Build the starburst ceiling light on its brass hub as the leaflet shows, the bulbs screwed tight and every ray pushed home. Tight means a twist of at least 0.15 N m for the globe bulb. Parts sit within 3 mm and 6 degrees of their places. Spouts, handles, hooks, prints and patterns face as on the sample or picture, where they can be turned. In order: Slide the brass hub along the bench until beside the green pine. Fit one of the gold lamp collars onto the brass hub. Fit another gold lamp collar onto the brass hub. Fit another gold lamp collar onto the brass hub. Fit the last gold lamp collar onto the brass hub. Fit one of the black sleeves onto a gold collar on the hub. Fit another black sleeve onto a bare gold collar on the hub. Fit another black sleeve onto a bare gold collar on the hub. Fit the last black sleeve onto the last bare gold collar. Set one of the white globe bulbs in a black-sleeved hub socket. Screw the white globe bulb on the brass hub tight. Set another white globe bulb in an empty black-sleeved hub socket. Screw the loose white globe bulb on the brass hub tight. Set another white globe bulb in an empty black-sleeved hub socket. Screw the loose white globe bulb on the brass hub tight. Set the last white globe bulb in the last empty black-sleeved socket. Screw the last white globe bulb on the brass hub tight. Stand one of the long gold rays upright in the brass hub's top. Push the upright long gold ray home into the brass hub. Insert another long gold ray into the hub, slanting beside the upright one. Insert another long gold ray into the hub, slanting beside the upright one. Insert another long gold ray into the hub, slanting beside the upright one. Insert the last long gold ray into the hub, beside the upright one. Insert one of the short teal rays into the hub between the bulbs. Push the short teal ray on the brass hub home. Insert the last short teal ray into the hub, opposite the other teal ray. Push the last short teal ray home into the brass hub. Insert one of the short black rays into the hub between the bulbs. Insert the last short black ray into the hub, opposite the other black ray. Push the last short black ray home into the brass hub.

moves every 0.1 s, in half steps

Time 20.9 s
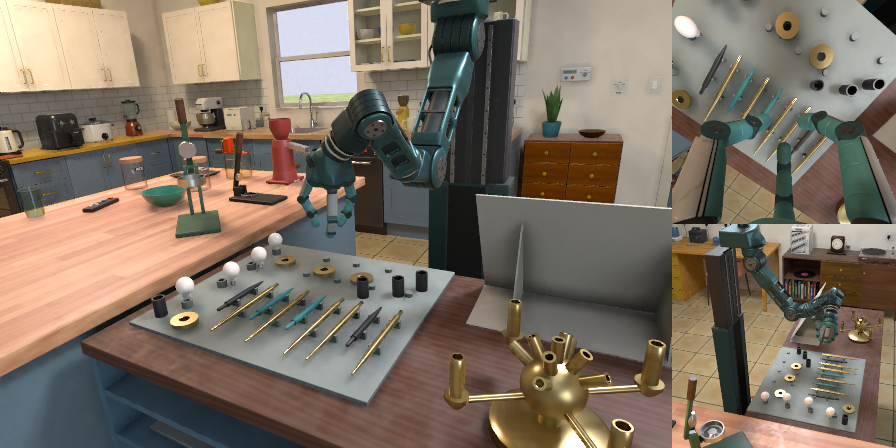C519 R496565455491597520592516464038t500473652i524514652m476514652e547546486

R569488416499472498500
R570488417499474498500
R571488419499474498500
R575488422500476496500
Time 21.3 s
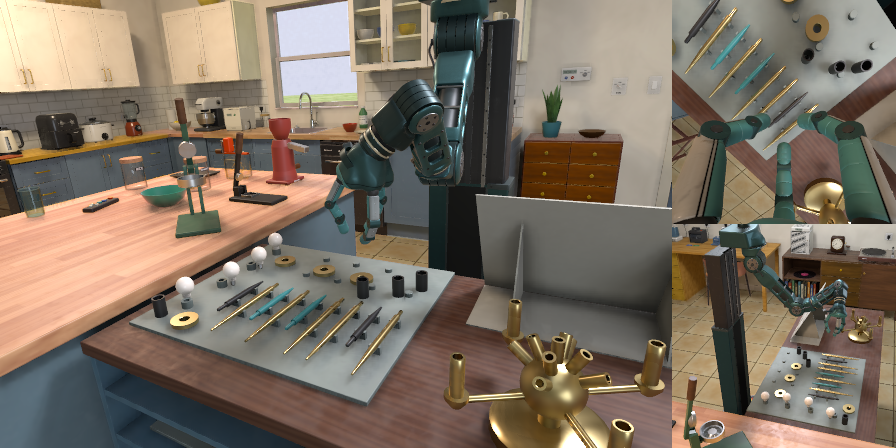C519 R509563440488598518597515480038t500473652i524514652m476514652e555543478

R579492426500476496500
R583496433500478496500
R586502438500480496500
R591506442500480496500
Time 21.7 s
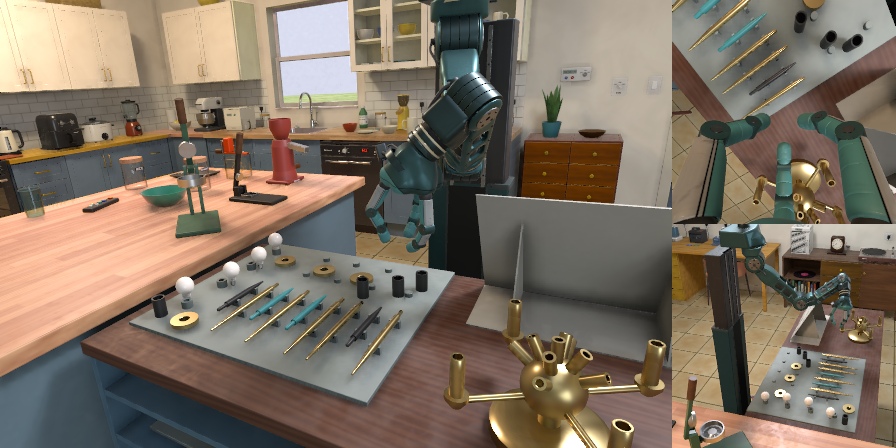C519 R529562423488598517599512498038t500473652i524514652m476514652e563539471

R593510445501480497500
R593514445501482497500
R593516448501482497500
R593518448501482497500
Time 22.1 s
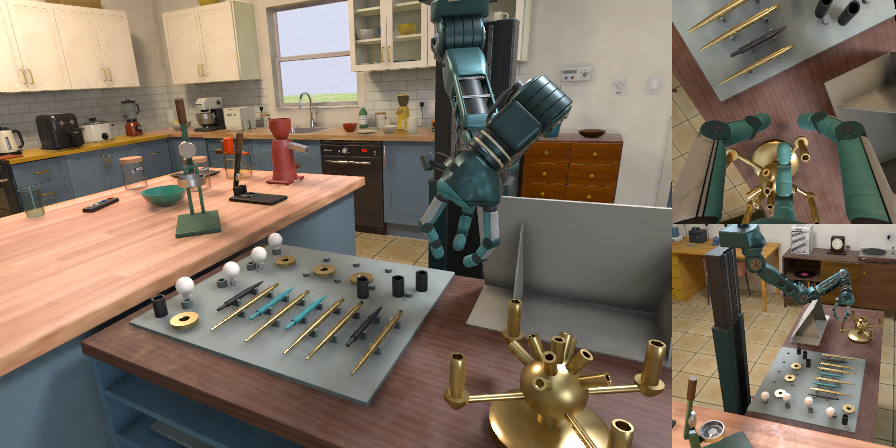C519 R549565412487598516599511513038t500473652i524514652m476514652e574535467

R592522451500482500500
R585528455500482500500
R574536464499484498500
R549538476499490498500
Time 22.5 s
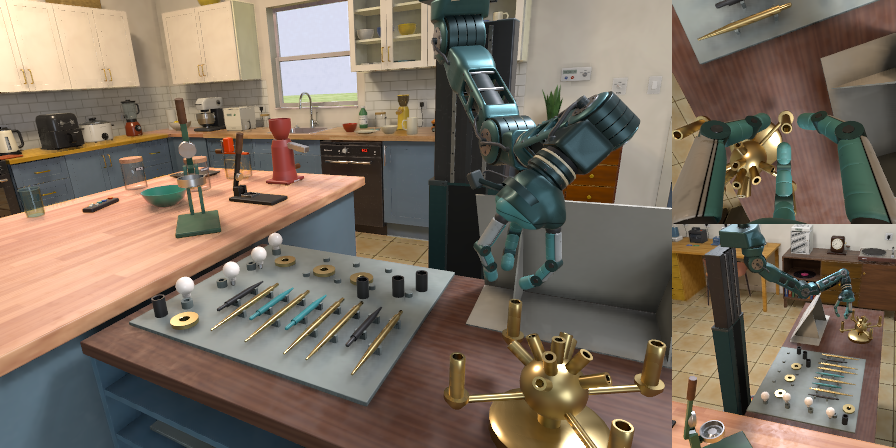C519 R565571404486598516597511523038t500473652i524514652m476514652e583530463

R525536488
R509524495
hold
hold
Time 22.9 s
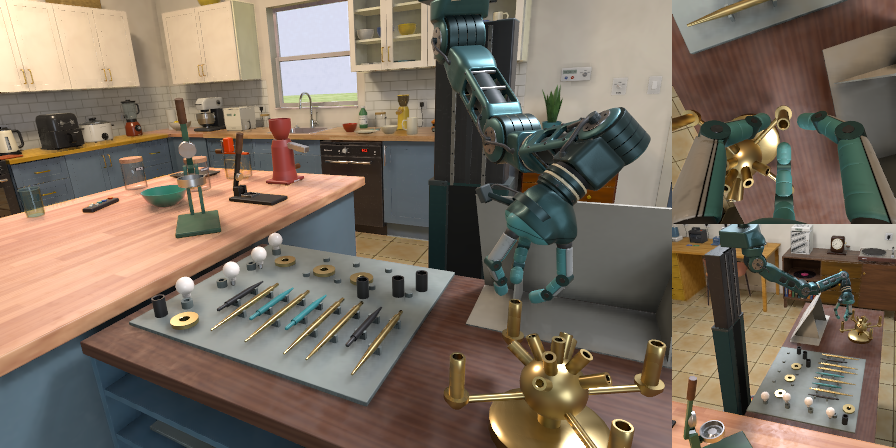C519 R568576402486598515596510525038t500473652i524514652m476514652e585529463

hold
R498500501499502494500
R497500502500506488500
R494500501501510481500
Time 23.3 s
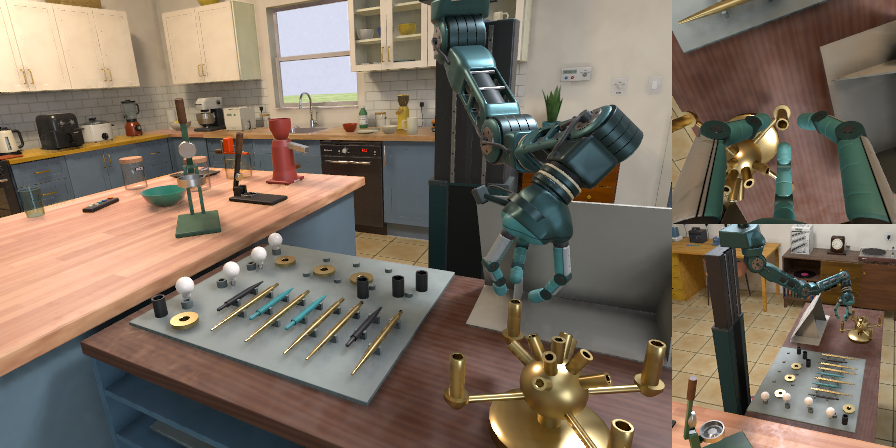C519 R568576402492598515597505522038t500473652i524514652m476514652e584530463

R493502500499512475500
R493506500499514470500
R494510501500516468500
R494512501500516468500
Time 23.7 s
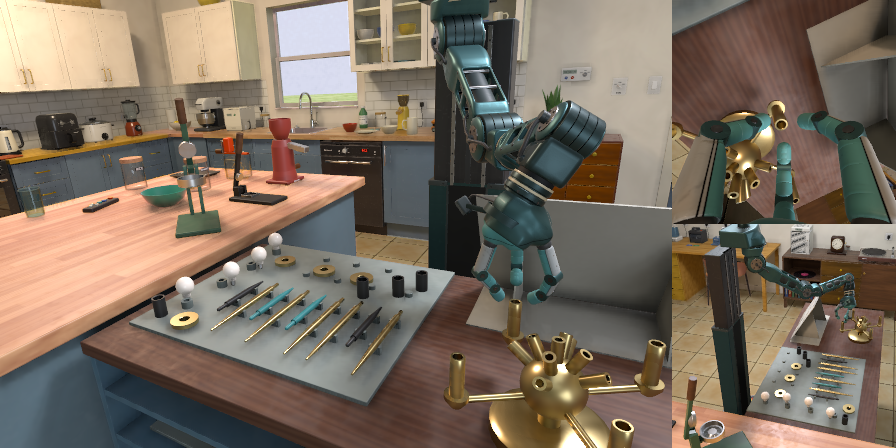C519 R567578402515598514598484512038t500473652i524514652m476514652e577528462

R494514501498516469500
R494518501499514470500
R494524501499512475500
R497526499498508485500
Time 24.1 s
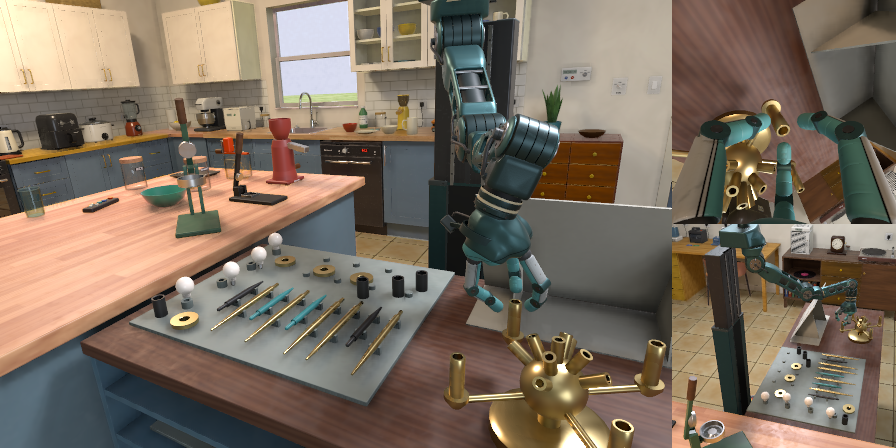C519 R567582402535593511594465503038t500473652i524514652m476514652e570528462

R500526500
R501522502
R501516502
R500508500
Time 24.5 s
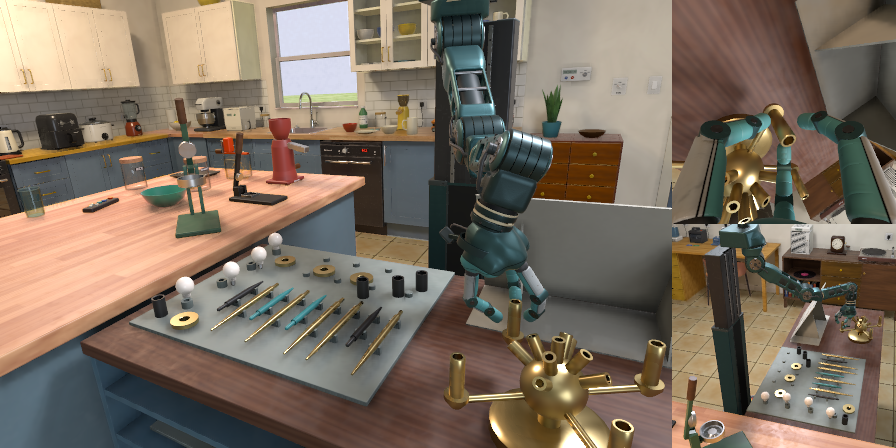C519 R567586403536593511593464502038t500473652i524514652m476514652e569529462

hold
hold
hold
Rt500505500i496498500m504498500
hold
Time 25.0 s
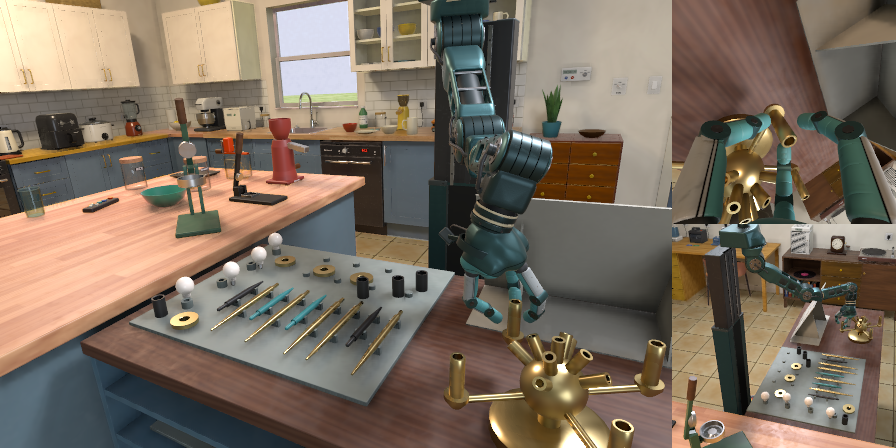C519 R567586402536593510593464502036t500474652i523513652m477513652e569529462

Rt500505500i496498500m504498500
Rt500505500i496498500m504498500
Rt500505500i496498500m504498500
Rt500505500i496498500m504498500
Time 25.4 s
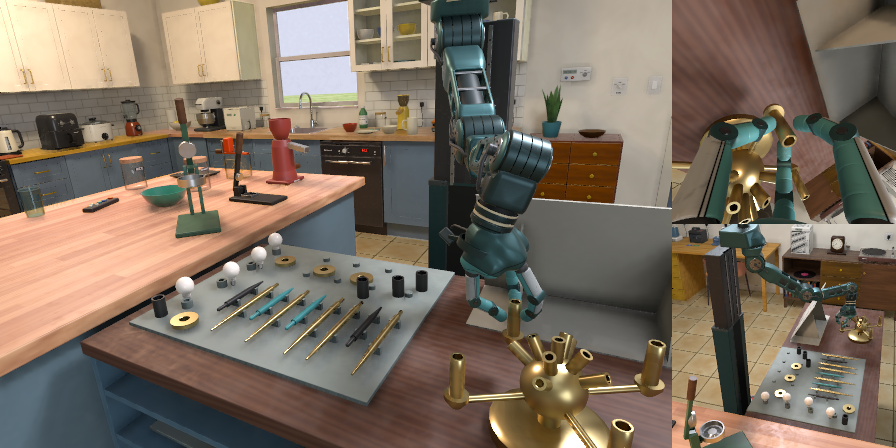C519 R567586402536593510593464502024t500481652i518510652m482510652e569529462

Rt500505500i496498500m504498500
Rt500505500i496498500m504498500
Rt500499500i496498500m500500499
Rt500502499i499499499m502499499
Rt500510495i489494494m512493494
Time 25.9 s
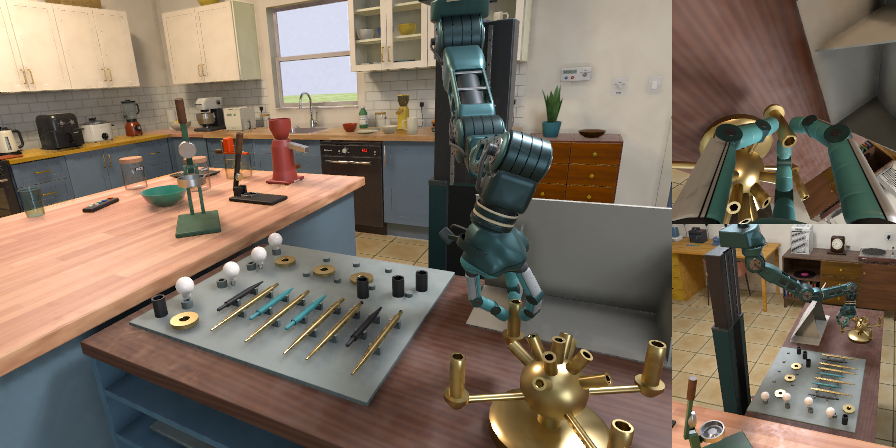C519 R567586402536593510593464502018t500484653i514508653m484510653e569529462

Rt500518491i481489487m522487487
R493500500500498500500t500522488i475486483m527484482
R482498501
R471498503500498500500t500519489
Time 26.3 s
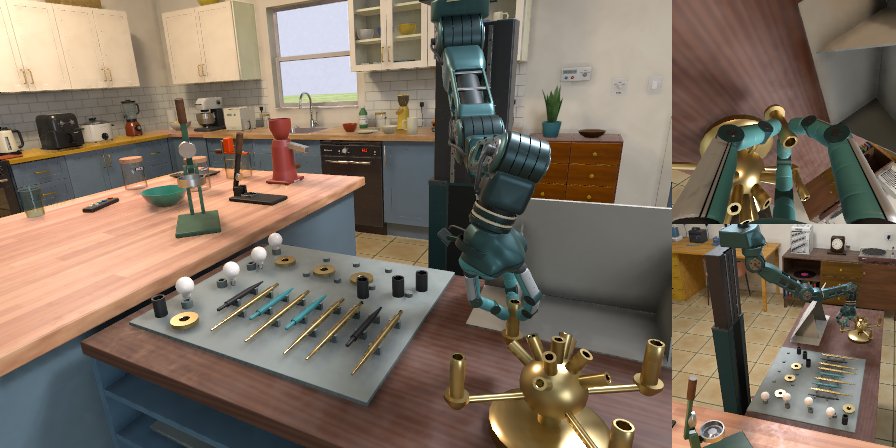C519 R566586403535593511593464503014t500487652i513508652m485509652e569529462

R463498503500496500500i476486483
R456498507500496500500
R452498509500496500500
R452498514502496499500
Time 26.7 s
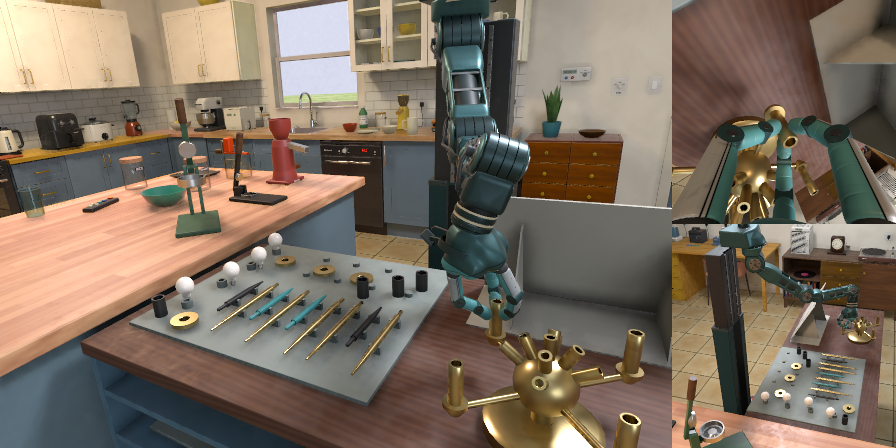C519 R559587404535593512593464507014t500487651i513508652m485509652e565529463

R452498517500496500500
R454498520501494502500m528484481
R457498525501494502500
R457498530503494501500
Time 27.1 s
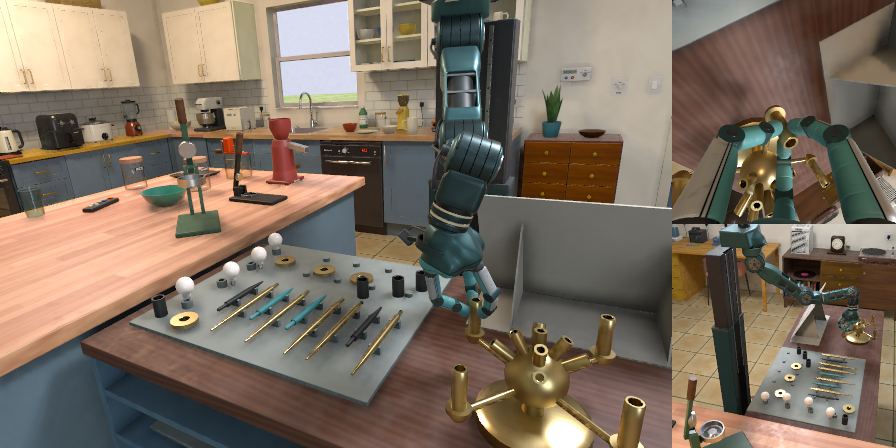C519 R551586406535593513593464510013t500489651i512507651m484509653e561531465

R457498534502494499500t500515491i477488484m529484480
R459498538503494501500t500514492i478489485
R463498540503496501500i478490485
R466500541503496501500i479491485m531483479
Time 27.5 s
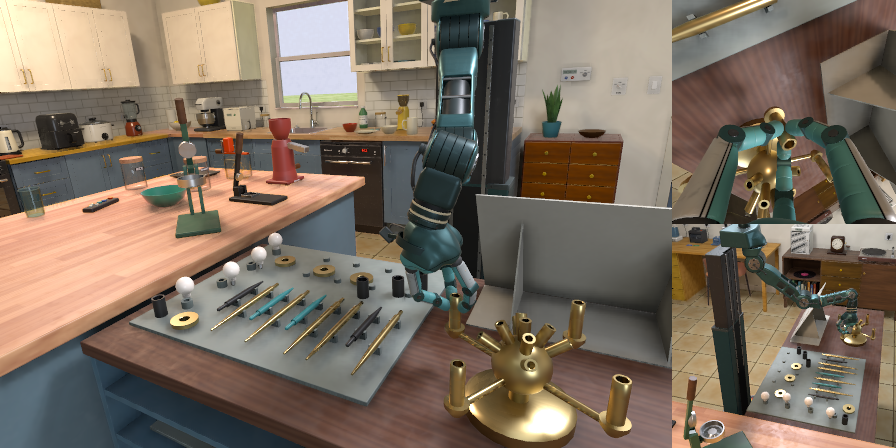C519 R544586411534593515592464515012t500490650i510506650m482511654e558535469

R470500540503496501500t499514493i479492486
R476500535503496501500t499513493i480492486
R482500529503496501500t499513493i480493487m532482478
R487500521t499512493i480494487
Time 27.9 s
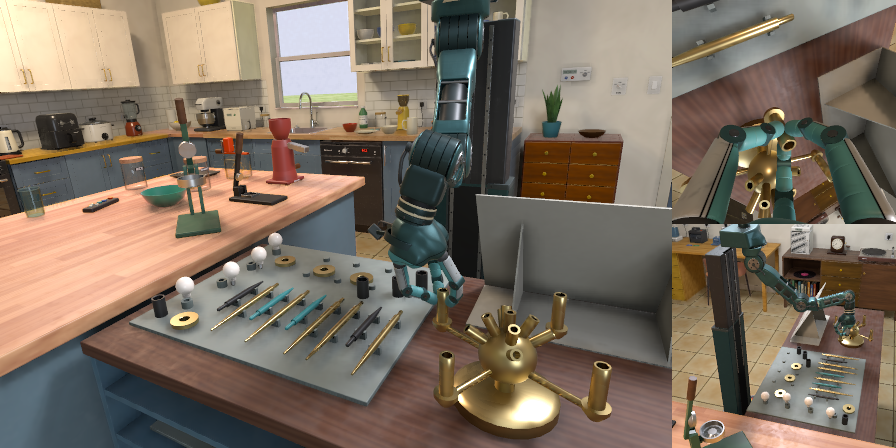C519 R540586416534593515592464517011t500491650i509505650m481511654e557538473

Rt499512493i480494487
Rt499512493i480495487
Rt499512493i479495487
R494500506t498512493i479496487m533481477
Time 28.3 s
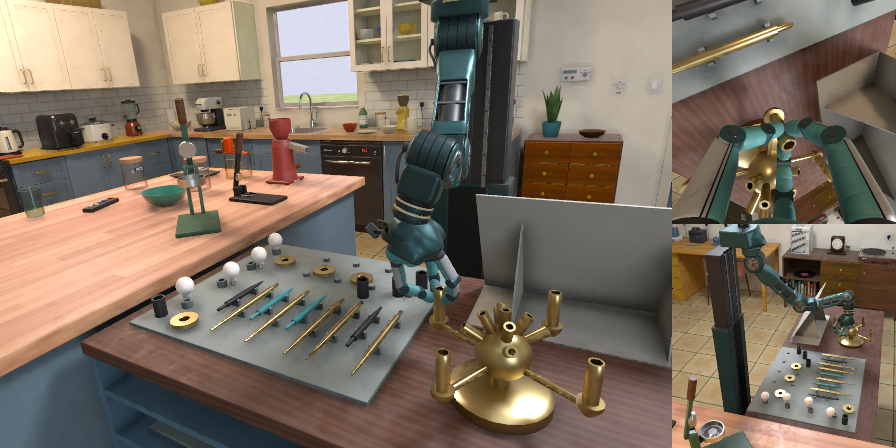C519 R539586418533593516592464517011t500491650i509505650m481511654e557539473

R488500507t498512494i479496488
R480498509t498511494i480496488
R469500514t498511494i480497488
R459500517t498511494i480497488m533481476
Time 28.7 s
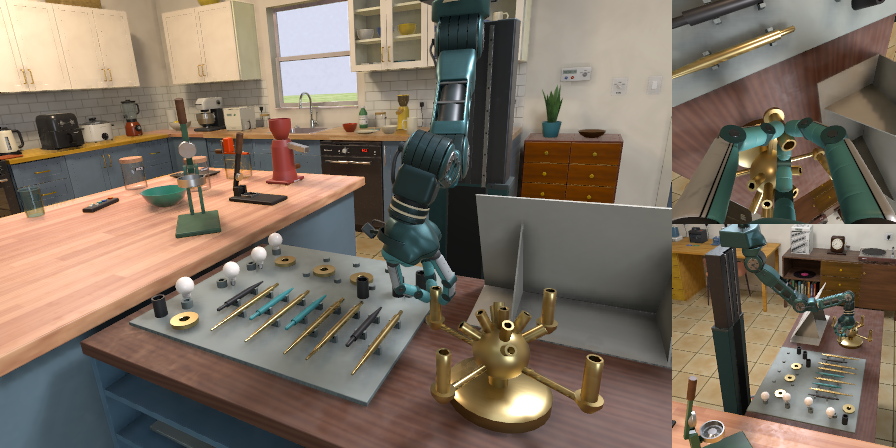C519 R537586418534593516592464518011t500491650i509505650m481511654e555538473

R454500520t498511494i480498488
R452500521t498510495i480498489
R449500523t498510495i481499490
R447500524501502502500t498510495i483501491m534480475
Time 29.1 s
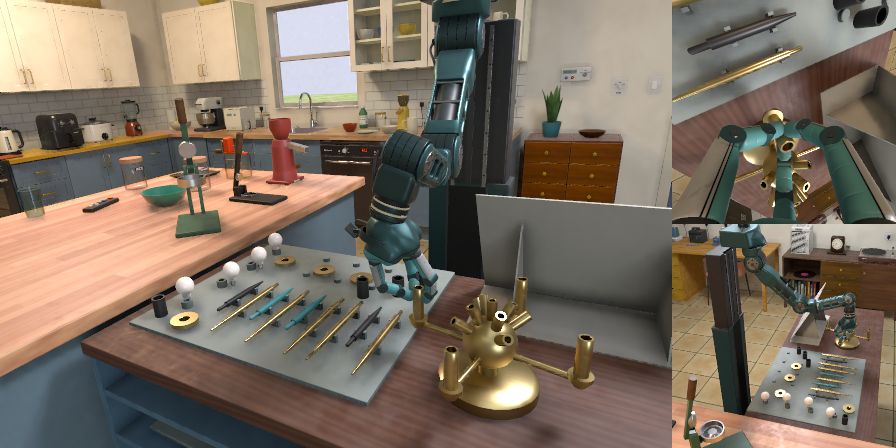C519 R530586421534593516591464518010t500491650i506504649m479512654e552538474

R448500526501504502500t498509495i484502492
R448500526t497508496i486504494m536479475
R450500529503504501500t497507496i487505494m536479474
R456500532501506502500t497507496i487506494m536478474
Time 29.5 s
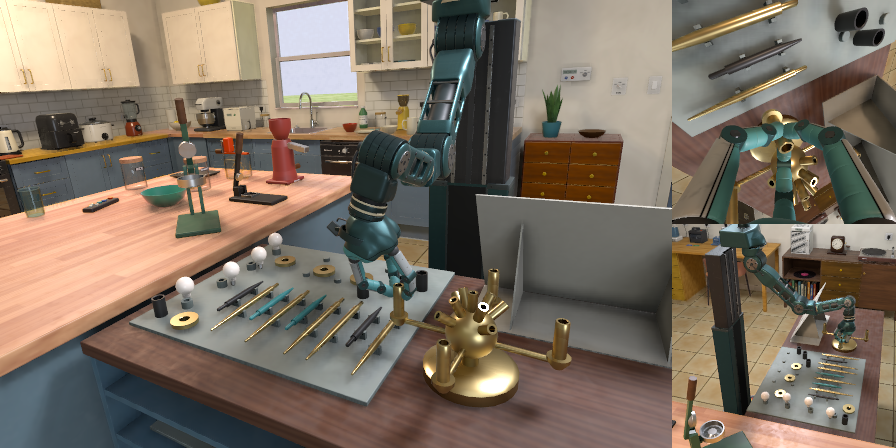C519 R522586424534593516591463517009t500493649i505503648m479512654e548538476

R476500537501508502500t497507496i487506495m536478474
R495500540501510502500t497507496i487506495m536478474
R516500535503510501500t497507497i488506496m536478474
R530500527503508501500t497507496i488506496m535478474
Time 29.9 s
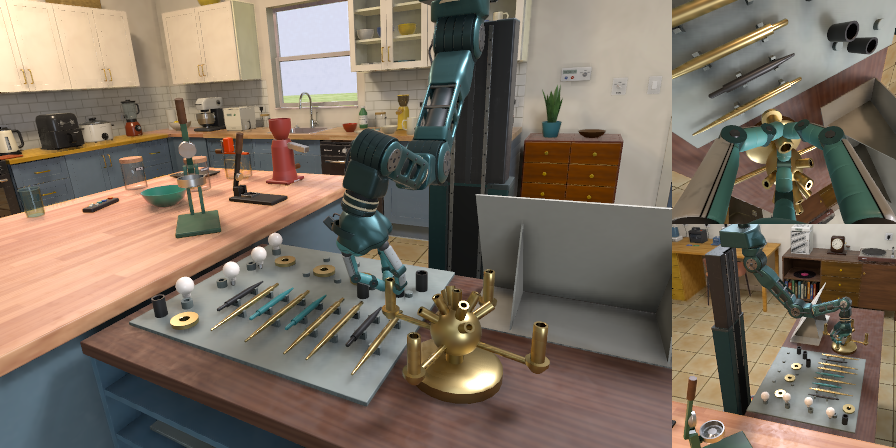C519 R521586430535593513593464511009t500492649i505503648m479512654e548542481

R542500520503506501500t497508496i488506496m535478474
R549500513502504499500t497508495i488506495m535478474
R552500506502504499500t497509495i488506495m535478474
R554500501t497509495i488506495m535478474
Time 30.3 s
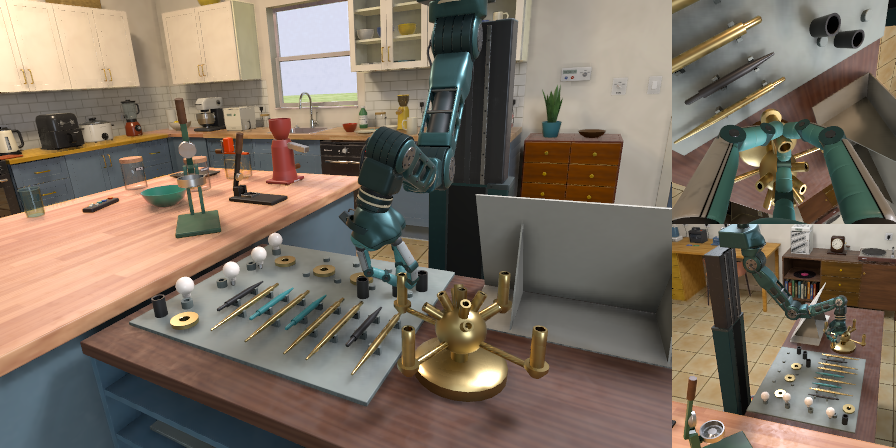C519 R528586435535593513593464506009t500491650i505503648m480512653e553546484

R550500498500502500500t497510495i488506496m534478474
R546500496499502498500t497511495i489507497m533478475
R536502495t498513494i490507498m532479475
R529502494499500498500t498514493i491507498m532479475
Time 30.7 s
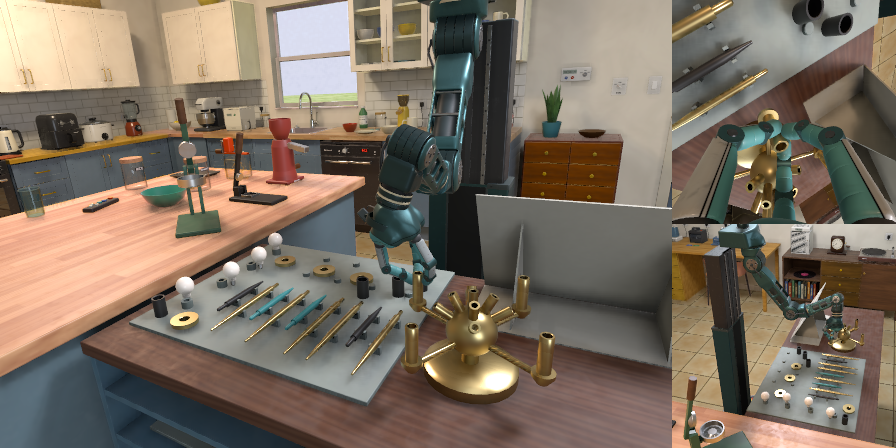C519 R536586435535593512593465505008t500488651i504503648m482510653e557549486

Rt498515492i491507498m531479475
Rt498515492i492507498m531479475
Rt498514492i492507498m531478475
R505502497499500498500t497514492i492507498m531478475
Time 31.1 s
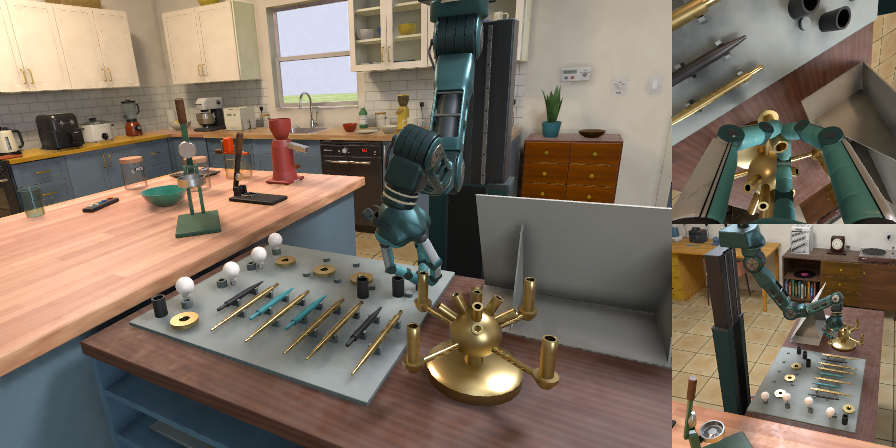C519 R538586435535593512593465504008t500489651i504503648m482510653e558549486

Rt497514492i492507498m531478475
R505502497t497514492i492508498m531478475
R507502496t497514492i493508498m531478475
R511502496t497515492i493508499m531478475
